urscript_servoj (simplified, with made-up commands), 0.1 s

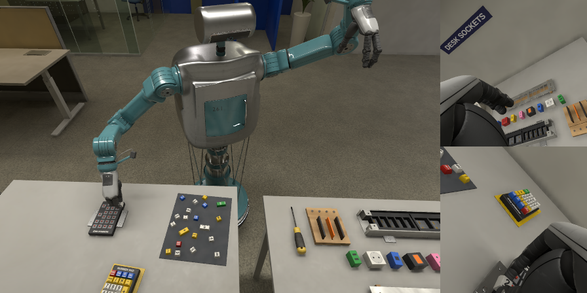R joints -22 42 41 121 48 -75 9, 342 -511 69, 1 0 -100, 97 -25 1, 3, tips 15 35 124, 16 60 126, 7 45 62. L joints 134 55 -66 94 93 -115 40, 396 320 530, 0 0 -100, -100 0 0, 96, tips 15 12 123, 21 -106 124, 4 -106 125. Torso joints 353. Base. Camera 939 -332 819, -69 26 -68, 35 94 0
right: servoj([-0.3889, 0.7320, 0.7150, 2.1141, 0.8348, -1.3119, 0.1657])
right: rq_move(247)
right: set_thumb([0.015, 0.035, 0.124])
right: set_index([0.016, 0.060, 0.126])
right: set_middle([0.007, 0.045, 0.062])
left: servoj([2.3428, 0.9674, -1.1569, 1.6455, 1.6300, -2.0110, 0.6985])
left: rq_move(0)
left: set_thumb([0.015, 0.012, 0.123])
left: set_index([0.021, -0.106, 0.124])
left: set_middle([0.004, -0.106, 0.125])
set_torso([0.353])
set_base([0.000, 0.000, 0.0000])

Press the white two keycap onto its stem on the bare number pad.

right: servoj([-0.4188, 0.6937, 0.7782, 2.0859, 0.7936, -1.3170, 0.1895])
right: rq_move(255)
right: set_thumb([0.016, 0.046, 0.120])
right: set_index([0.017, 0.048, 0.122])
set_base([0.000, 0.000, 0.0003])
